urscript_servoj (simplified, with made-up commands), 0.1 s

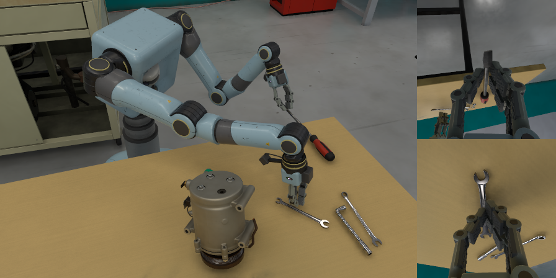R joints 91 0 28 0 -93 6, 783 -249 27, 21 -1 -98, 11 99 1, 0. L joints 46 1 115 15 -115 -34, 606 194 28, 52 -22 -83, 64 74 20, 9. Torso joints 190. Camera 851 -938 824, -35 67 -65, 88 47 1
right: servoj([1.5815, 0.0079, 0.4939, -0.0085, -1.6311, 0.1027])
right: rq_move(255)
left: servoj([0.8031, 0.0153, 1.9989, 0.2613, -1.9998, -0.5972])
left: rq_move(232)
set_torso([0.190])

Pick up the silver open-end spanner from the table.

right: servoj([1.5506, 0.0078, 0.5612, -0.0105, -1.6716, 0.1019])
left: servoj([0.7985, 0.0174, 1.9974, 0.2635, -1.9939, -0.5975])
left: rq_move(255)
